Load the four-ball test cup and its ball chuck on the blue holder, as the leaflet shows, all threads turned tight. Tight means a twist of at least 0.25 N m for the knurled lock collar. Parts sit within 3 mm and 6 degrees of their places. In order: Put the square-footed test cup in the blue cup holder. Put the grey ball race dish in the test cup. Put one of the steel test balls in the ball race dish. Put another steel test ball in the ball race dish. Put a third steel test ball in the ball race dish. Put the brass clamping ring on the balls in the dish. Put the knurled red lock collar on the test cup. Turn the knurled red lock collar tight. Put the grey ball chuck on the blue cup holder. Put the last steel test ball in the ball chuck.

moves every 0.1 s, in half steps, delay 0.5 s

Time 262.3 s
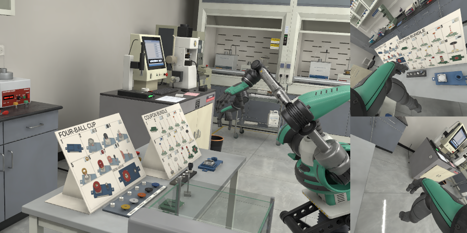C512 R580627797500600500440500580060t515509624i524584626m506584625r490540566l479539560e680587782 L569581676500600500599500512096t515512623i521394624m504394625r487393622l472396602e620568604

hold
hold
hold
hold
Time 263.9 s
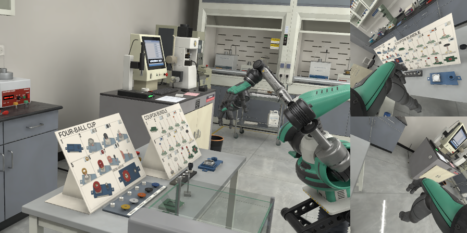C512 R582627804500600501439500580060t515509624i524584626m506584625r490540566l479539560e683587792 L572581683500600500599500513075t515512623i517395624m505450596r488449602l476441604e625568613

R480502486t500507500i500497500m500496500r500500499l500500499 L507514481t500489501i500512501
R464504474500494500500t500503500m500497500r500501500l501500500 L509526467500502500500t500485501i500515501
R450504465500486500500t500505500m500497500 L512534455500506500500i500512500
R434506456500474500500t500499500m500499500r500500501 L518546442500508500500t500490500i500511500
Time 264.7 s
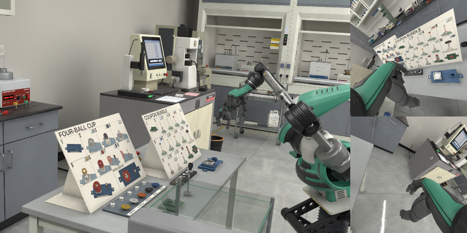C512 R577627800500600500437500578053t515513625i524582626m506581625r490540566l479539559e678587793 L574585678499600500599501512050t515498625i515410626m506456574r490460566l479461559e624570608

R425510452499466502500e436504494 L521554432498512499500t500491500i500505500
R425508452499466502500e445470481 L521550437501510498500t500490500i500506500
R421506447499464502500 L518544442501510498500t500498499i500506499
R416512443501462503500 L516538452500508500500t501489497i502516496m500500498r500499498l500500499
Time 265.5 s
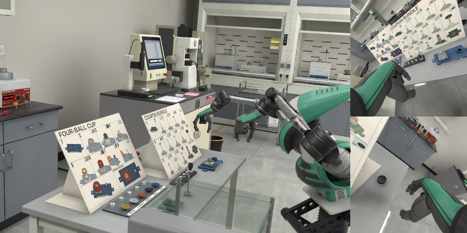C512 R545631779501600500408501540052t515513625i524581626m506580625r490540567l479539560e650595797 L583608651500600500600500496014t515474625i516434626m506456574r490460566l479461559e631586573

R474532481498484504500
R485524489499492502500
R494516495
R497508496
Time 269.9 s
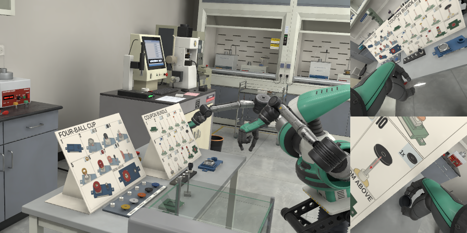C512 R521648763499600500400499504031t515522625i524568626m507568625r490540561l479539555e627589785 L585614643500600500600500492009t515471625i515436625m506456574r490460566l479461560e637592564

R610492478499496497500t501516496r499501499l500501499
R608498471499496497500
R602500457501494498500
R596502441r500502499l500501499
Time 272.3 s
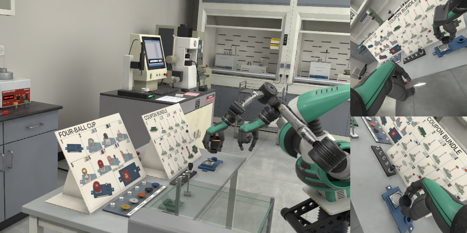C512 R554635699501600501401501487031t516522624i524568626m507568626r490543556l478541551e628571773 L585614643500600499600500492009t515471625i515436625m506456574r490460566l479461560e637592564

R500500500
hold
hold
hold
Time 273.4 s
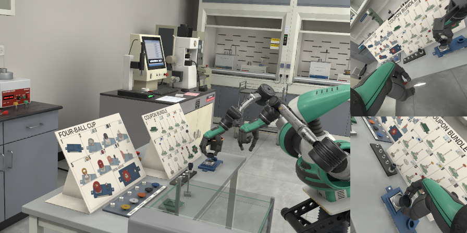C512 R553640699500600500401500487031t516522624i524568626m507568626r490543556l478541551e625574772 L585614643500600500600500492009t515471625i515436625m506456574r490460566l479461560e637592564

R500504496e490510502
R500506496
R500504496
R502508496
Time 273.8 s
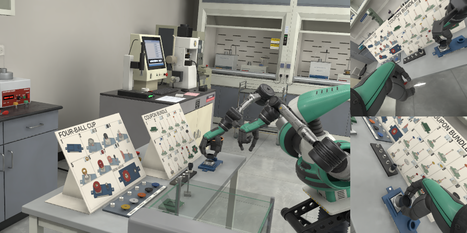C512 R552641698500600500401500487031t516522624i524568626m507568626r490543556l478541551e624574771 L585614643500600500600500492009t515471625i515436625m506456574r490460566l479461560e637592564

R501508498
R500508500
R500508500
R500508500
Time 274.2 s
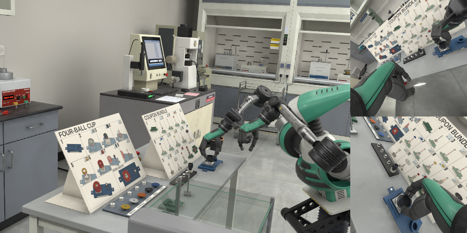C512 R552642697500600500401500487031t516522624i524568626m507568626r490543556l478541551e622576772 L585614643500600500600500492009t515471625i515436625m506456574r490460566l479461560e637592564

hold
hold
hold
R502502501t500512498i499493499m500494498
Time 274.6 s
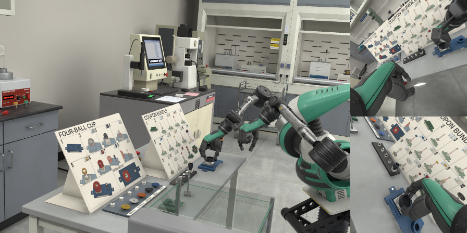C512 R552644696500600500401500487031t516522624i524568626m507568626r490543556l478541551e621576771 L585614643500600500600500492009t515471625i515436625m506456574r490460566l479461560e637592564

Rt500504499i500498499m500498499
R500500500t500499500i500501500m500501500
Rt500499500
Rt500499500i500502500m500502501
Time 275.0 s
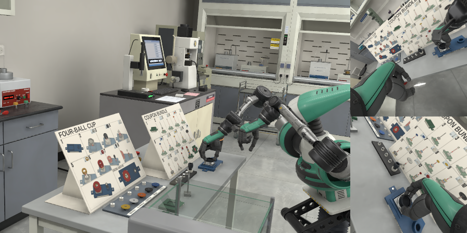C512 R552645696500600500401500487031t516522624i524568626m507568626r490543556l478541551e621577771 L585614643500600500600500492009t515471625i515436625m506456574r490460566l479461560e637592564

Rt500498500i500503500m500503501
Rt500495500i500507500m500509500r500499501l500499501
Rt500493500i499509500m500513500r500499502l501498503
Rt500496500r500498506l500499505
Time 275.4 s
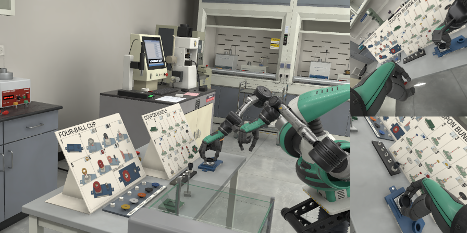C512 R552645696500600500401500487033t516520624i525569626m507568625r490543556l478541551e621577771 L585614643500600500600500492009t515471625i515436625m506456574r490460566l479461560e637592564

Rm500503500r500499504l500499504
Rr500497504
Rm500498500r500498503l500500503
R502496501r500499503 L498500499
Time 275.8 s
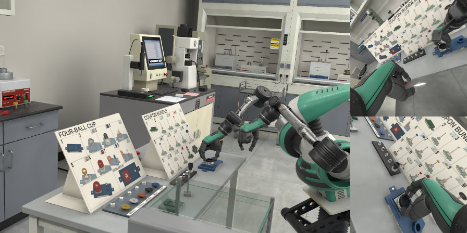C512 R552645696500600500401500487040t515518625i524573626m507572626r490543556l478541551e621577771 L585614643500600500600500492009t515471625i515436625m506456574r490460566l479461560e637592564

R502484501i500499500l501500502 L487504499
R501468503499502502500r500501501l501500502 L473508496
R503450512499508502500r500501501 L454514494500498500500
R504442529500514500500r500501501 L438520491500496500500
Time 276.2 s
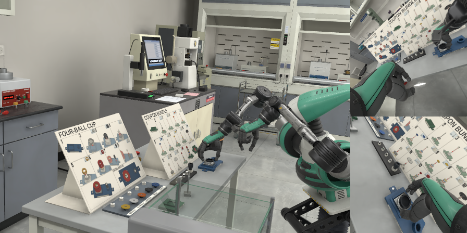C512 R552645696500600500401500487051t515514625i524580626m507581626r490540561l478539556e621577771 L585614643500600500600500492009t515471625i515436625m506456574r490460566l479461560e637592564

R507442556501520498500r500501501 L421524489500494500500e478508514
R508448581500524500500r500500501 L409528486499492502500
R511458598500526500500 L405530486499490502500
R512466603500526500500 L404530488501490503500
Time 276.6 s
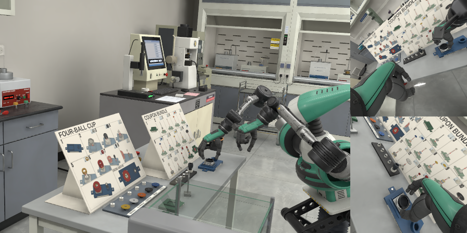C512 R552642697500600500401500487051t515514625i524579626m506580626r490539564l479539558e622576772 L582614643500600500600500492009t515471625i515436625m506456574r490460566l479461560e636593565

R511470604501528498500 L402530487501490503500
R511472604503528499500 L403530485499492502500e468510531
R511472604503528499500 L403530485499492502500e467504538
R512472605501528498500 L405530486499490502500
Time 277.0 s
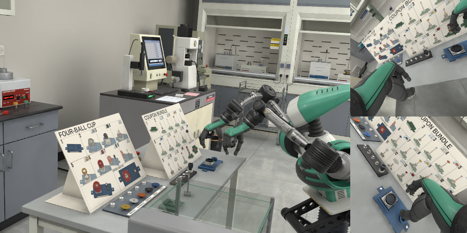C512 R553631707499600500400499500051t515514625i524579626m507580626r490540566l479539559e629576777 L566619640501600500600499496009t515471625i515436625m506456574r490460566l479461560e631595568

R512470605500528500500 L407534487501490503500
R510470602502526501500 L410538489501490503500
R509476588503524499500 L425542489499492502500
R509480575503520499500 L444542492499494502500
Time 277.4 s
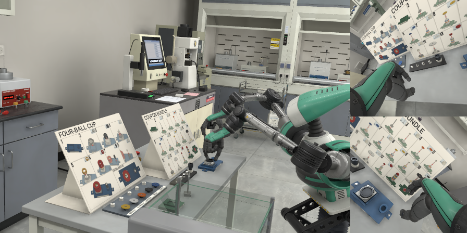C512 R555624728499600499402499520051t515514625i524579626m507580626r490540566l479539560e638582787 L546626638501600500600499502009t515471625i515436625m506456574r490460566l479461560e623598574

R507484556503514499500 L463536494501496503500
R504488539501508498500 L478530496
R502492523 L487520499
R502496514502502501500 L494512499500498500500
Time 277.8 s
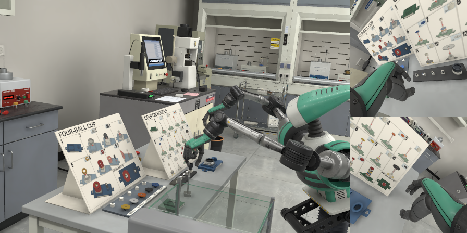C512 R558618749499600499407499538051t515514625i524579626m507580626r490540566l479539560e645592794 L527633635500600500600499509009t515471625i515436625m506456574r490460566l479461560e616601583

R503498508 L497504501
hold
R499498502 L500500500
hold
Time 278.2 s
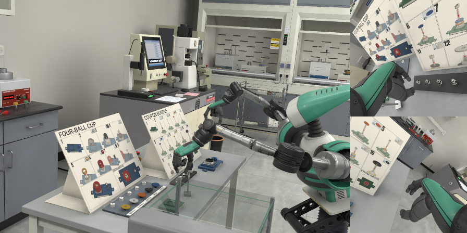C512 R559615762500600500412500548051t515514625i524579626m507580626r490540566l479539560e647596797 L518640634500600500599500512009t515471625i515436625m506456574r490460566l479461560e612605589

hold
hold
hold
hold
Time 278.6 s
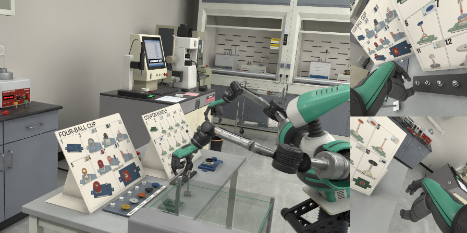C512 R559614764499600500412499548051t515514625i524579626m507580626r490540566l479539560e647597797 L517642634500600500599500513009t515471625i515436625m506456574r490460566l479461560e611606589

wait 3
L498504504
L495508506
L491512509
L491514509499500502500
L495516506e497500507
Re496508503 L498516504
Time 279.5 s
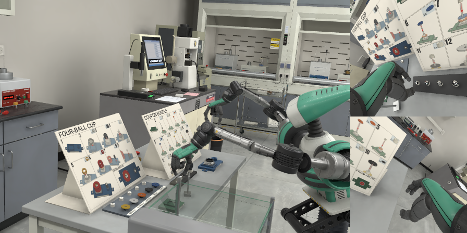C512 R559614764499600500412499548051t515514625i524579626m507580626r490540566l479539560e647597797 L517642634500600500599500513009t515471625i515436625m506456574r490460566l479461560e611606589

L500516500500500500500
L502520501
L500512500
hold
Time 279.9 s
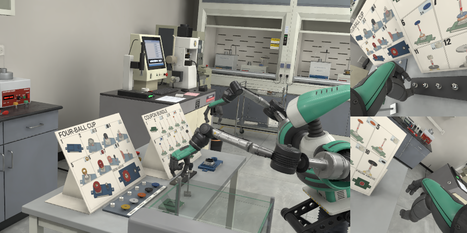C512 R559614764499600500412499548051t515514625i524579626m507580626r490540566l479539560e647597797 L515645636500600500599500513009t515471625i515436625m506456574r490460566l479461560e610607591

L501500498
hold
hold
L500500500t500494500i500504500
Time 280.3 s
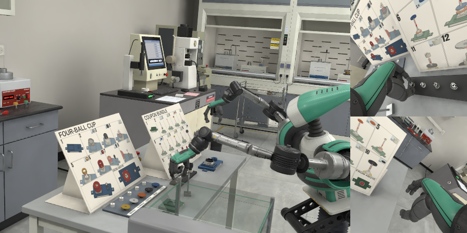C512 R559614764499600500412499548051t515514625i524579626m507580626r490540566l479539560e647598797 L515649636500600500599500513009t515471625i515436625m506456574r490460566l479461560e610608591

hold
Lt500494500i500504500
Lt500495500i500504500
Lt500500499i500505500
Lt501496499i501503499r500500499
Lt501492497i501507497m500500497r500500497l500500497
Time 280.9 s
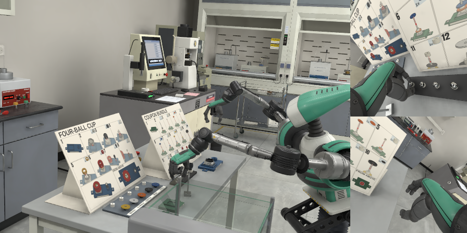C512 R559614764499600500412499548051t515514625i524579626m507580626r490540566l479539560e647598797 L515649636500600500599500513008t515469625i515437625m506456574r490460566l479461560e610608591

Li501506497l501500497
L502490501t501491498i501507498m500500497r500500497
L502476501m500500497r500500497l501499498
L503458504500504500500m500500497l500500498
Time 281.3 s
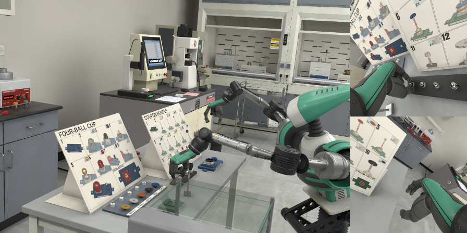C512 R559614764499600500412499548051t515514625i524579626m507580626r490540566l479539560e647598797 L515649636500600500599500513002t515465625i516441626m506456574r490460566l479461560e610608591

L506440507500508500500m500500497r500500497l500500498
L517434526500514500500m500500497r500500497l500500498
L535440552500518500500e505470504
L549458574500522500500m500500497r500499498l500499498e506474501
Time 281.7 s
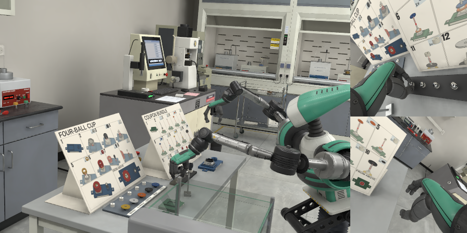C512 R559614764499600500412499548051t515514625i524579626m507580626r490540566l479539560e647598797 L515649636500600500599500513001t515464624i516441625m506456571r490460563l479461557e610608591

L556476584500522500500e503482504
L558492589501522498500
L559496592501522498500r500498499
L560500590500524500500
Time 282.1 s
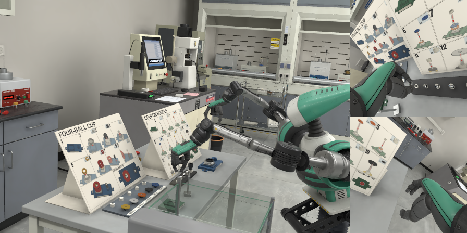C512 R559614764499600500412499548051t515514625i524579626m507580626r490540566l479539560e647598797 L516638638500600500600500508000t515464625i516441626m507456568r490460560l479460554e611604592

L560498590500524500500
L560498590501522498500e493494525
L560502590501522498500e494490528
L555504581500520500500
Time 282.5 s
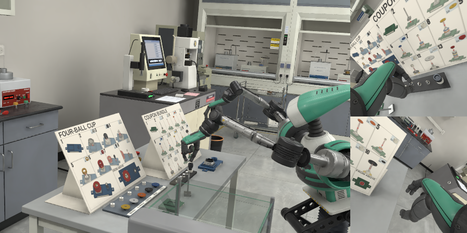C512 R559614764499600500412499548051t515514625i524579626m507580626r490540566l479539560e647598797 L527632654499600500600501492000t515464625i516441626m507456565r490459558l478459552e611600593

L547506570500518500500
R503498499 L536508555501514498500
L526512539503510499500
L516512523
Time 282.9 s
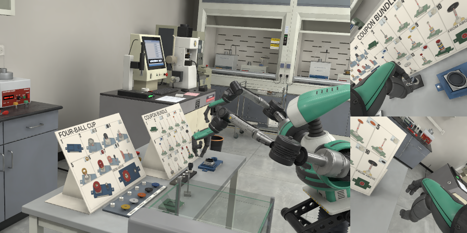C512 R559614764499600500412499548051t515514625i524579626m507580626r490540566l479539560e647598797 L540632673500600500597500476000t515464625i516441626m507456565r490457557l478459552e610600597

L509508513
L506504507
L503502504
L502502501
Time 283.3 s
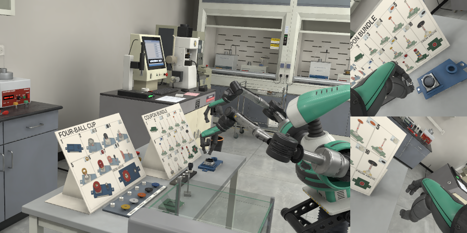C512 R559614764499600500412499548051t515514625i524579626m507580626r490540566l479539560e647598797 L550634688500600499593500463000t515464625i516441626m507456565r490457557l478459552e609599602

hold
hold
hold
hold
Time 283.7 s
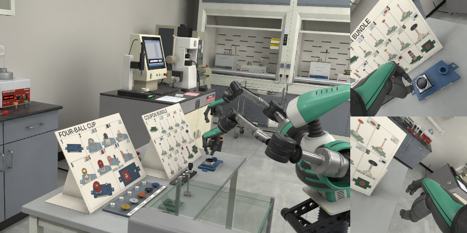C512 R559614764499600500412499548051t515514625i524579626m507580626r490540566l479539560e647598797 L552636691500600500592500462000t515464625i516441626m507456565r490457557l478459552e608600604

hold
L499506511
L498512519
L498514523497500501500
L497512521
L499510517
L500508509
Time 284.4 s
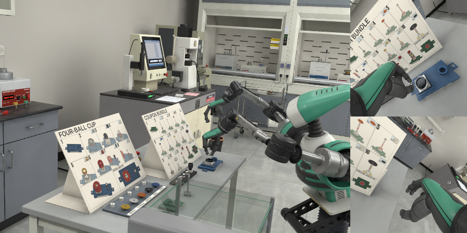C512 R559614764499600500412499548051t515514625i524579626m507580626r490540566l479539560e647598797 L552636692500600500592500462000t515464625i516441626m507456565r490457557l478459552e608600604

L500510504e502496501
L500516500e501500498
L500512500
hold
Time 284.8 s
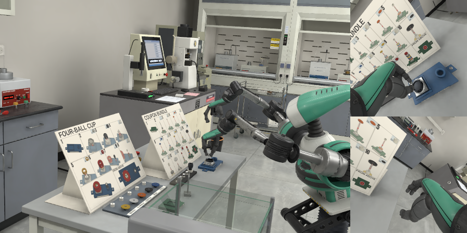C512 R559614764499600500412499548051t515514625i524579626m507580626r490540566l479539560e647598797 L552639696500600499592500462000t515464625i516441626m507456565r490457557l478459552e607601608

hold
hold
hold
Lt500496499i500504499
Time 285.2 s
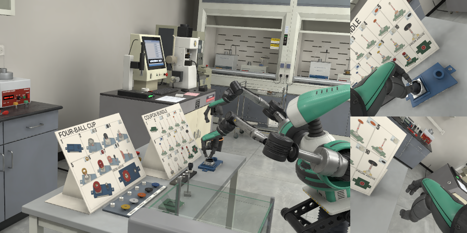C512 R559614764499600500412499548051t515514625i524579626m507580626r490540566l479539560e647598797 L551641697500600499592500462000t515464625i516441626m507456565r490457557l478459552e607601609

Lt500499500i500501500
Lt500501500i500499500
Lt500502500i500498500
Lt500502500i500498500
Lt500503500i499497500
Lt500505500i499497500m500500502r500501502l500501502
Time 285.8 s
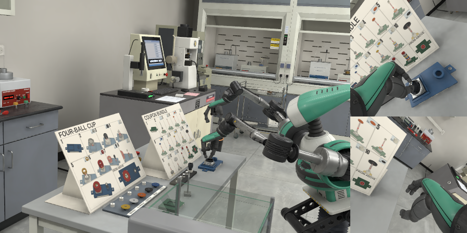C512 R559614764499600500412499548051t515514625i524579626m507580626r490540566l479539560e647598797 L551642697500600499592500462001t515464625i516441626m507456565r490457557l478459552e607602609

Lr500500504l500501504
Lm500501507r500500504l500501503
Lr500500504
Ll500500502
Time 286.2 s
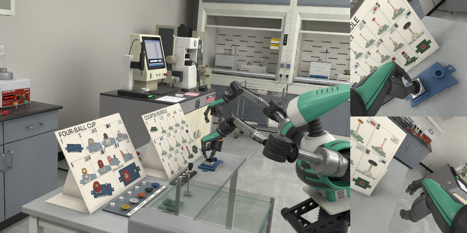C512 R559614764499600500412499548051t515514625i524579626m507580626r490540566l479539560e647598797 L551642697500600499592500462004t515466625i516439626m507456565r490457557l478459552e607601609

Lm500500502
Lm499500502r499500502
Ll501500502
Lm500499501r500501501
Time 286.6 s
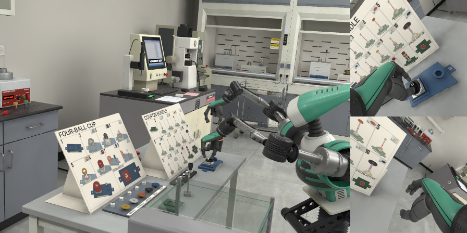C512 R559614764499600500412499548051t515514625i524579626m507580626r490540566l479539560e647598797 L551642697500600499592500462010t515471625i515435626m507457568r490458561l478460556e607601609

Lm500499501r500501501
L500490500
L501476498r500501501
L494462489500494500500
L484456468500482500500
L467460443500470500500
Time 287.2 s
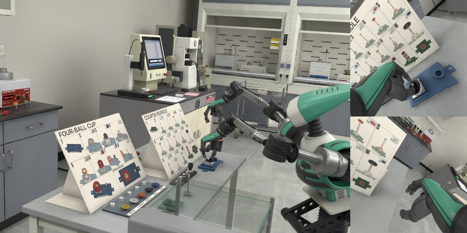C512 R559614764499600500412499548051t515514625i524579626m507580626r490540566l479539560e647598797 L551642697500600499592500462010t515471625i515435626m506457574r490459565l479461559e607601609

L455474422502460501500
L447488407502454501500e507488477
L444496403500452500500e508490477
L444498403500452500500e505494485
